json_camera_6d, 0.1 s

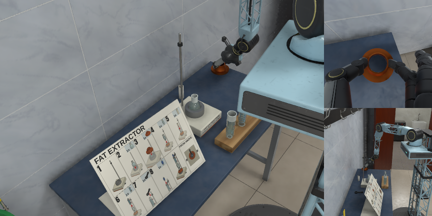R 328 -244 1707, -27 25 93, 84 -40 36, 45, tips 0 -36 175, 30 99 175, 0 33 178, -30 99 175. Camera 1033, -7 -76 -65
{"arm": {"position": [0.328, -0.244, 1.707], "rotation": [-0.461, -0.881, 0.104, 0.844, -0.399, 0.359], "gripper": 0.045, "thumb": [0.000, -0.036, 0.175], "index": [0.030, 0.099, 0.175], "middle": [0.000, 0.033, 0.178], "ring": [-0.030, 0.099, 0.175]}}

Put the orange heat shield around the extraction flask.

{"arm": {"position": [0.324, -0.248, 1.685], "rotation": [-0.472, -0.876, 0.100, 0.835, -0.408, 0.370], "gripper": 0.030, "thumb": [0.000, -0.007, 0.166], "index": [0.030, 0.099, 0.175], "middle": [0.000, -0.009, 0.161], "ring": [-0.030, 0.099, 0.175]}}
